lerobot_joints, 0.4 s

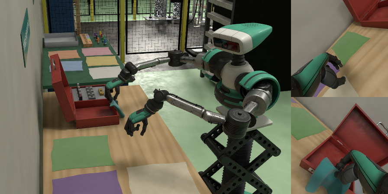R joints 83 62 -77 87 -117 50 -151, 646 -343 102, 11 -1 -99, 99 3 11, 2, tips 15 30 124, 24 47 125, 6 47 125, -10 43 56, -22 42 51. L joints 89 45 -74 92 66 -67 32, 620 148 156, 0 -1 -100, -96 29 0, 31, tips 15 -24 124, 24 -70 125, 6 -70 125, -10 -40 66, -21 -39 60. Torso joints 229. Base. Camera 978 1469 951, -26 -87 -41, -96 28 2
{"right_j1.pos": 83.1, "right_j2.pos": 62.2, "right_j3.pos": -76.6, "right_j4.pos": 86.8, "right_j5.pos": -117.1, "right_j6.pos": 50.1, "right_j7.pos": -150.9, "right_grip.pos": 2, "right_thumb_x.pos": 14.8, "right_thumb_y.pos": 30.3, "right_thumb_z.pos": 124.0, "right_index_x.pos": 23.7, "right_index_y.pos": 46.8, "right_index_z.pos": 124.6, "right_middle_x.pos": 6.2, "right_middle_y.pos": 46.7, "right_middle_z.pos": 125.1, "right_ring_x.pos": -10.1, "right_ring_y.pos": 42.6, "right_ring_z.pos": 55.7, "right_little_x.pos": -21.8, "right_little_y.pos": 41.8, "right_little_z.pos": 50.9, "left_j1.pos": 89.3, "left_j2.pos": 44.7, "left_j3.pos": -74.1, "left_j4.pos": 92.0, "left_j5.pos": 65.5, "left_j6.pos": -67.3, "left_j7.pos": 31.6, "left_grip.pos": 32, "left_thumb_x.pos": 15.0, "left_thumb_y.pos": -23.7, "left_thumb_z.pos": 124.3, "left_index_x.pos": 23.5, "left_index_y.pos": -69.7, "left_index_z.pos": 125.2, "left_middle_x.pos": 6.1, "left_middle_y.pos": -69.9, "left_middle_z.pos": 125.0, "left_ring_x.pos": -9.8, "left_ring_y.pos": -40.5, "left_ring_z.pos": 66.2, "left_little_x.pos": -20.9, "left_little_y.pos": -39.4, "left_little_z.pos": 59.7, "t1.pos": 228.6, "forward.pos": 0.0, "left.pos": 0.0, "turn_left.pos": 0.0}

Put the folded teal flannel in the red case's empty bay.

{"right_j1.pos": 81.1, "right_j2.pos": 54.4, "right_j3.pos": -76.5, "right_j4.pos": 74.3, "right_j5.pos": -120.0, "right_j6.pos": 40.0, "right_j7.pos": -153.4, "right_grip.pos": 0, "right_thumb_x.pos": 18.9, "right_thumb_y.pos": 65.8, "right_thumb_z.pos": 108.8, "right_index_x.pos": 17.7, "right_index_y.pos": 30.7, "right_index_z.pos": 116.5, "right_middle_x.pos": 3.9, "right_middle_y.pos": 31.1, "right_middle_z.pos": 114.8, "right_ring_x.pos": -10.3, "right_ring_y.pos": 42.8, "right_ring_z.pos": 55.3, "right_little_x.pos": -21.4, "right_little_y.pos": 41.8, "right_little_z.pos": 51.0, "left_j1.pos": 89.3, "left_j2.pos": 44.7, "left_j3.pos": -74.1, "left_j4.pos": 92.0, "left_j5.pos": 65.6, "left_j6.pos": -67.3, "left_j7.pos": 31.5, "left_grip.pos": 32, "left_thumb_x.pos": 14.8, "left_thumb_y.pos": -23.8, "left_thumb_z.pos": 124.3, "left_index_x.pos": 23.5, "left_index_y.pos": -69.8, "left_index_z.pos": 125.2, "left_middle_x.pos": 6.1, "left_middle_y.pos": -70.0, "left_middle_z.pos": 125.0, "left_ring_x.pos": -10.3, "left_ring_y.pos": -40.0, "left_ring_z.pos": 66.4, "left_little_x.pos": -21.0, "left_little_y.pos": -39.4, "left_little_z.pos": 59.3, "t1.pos": 228.6, "forward.pos": 0.0, "left.pos": 0.0, "turn_left.pos": 0.0}
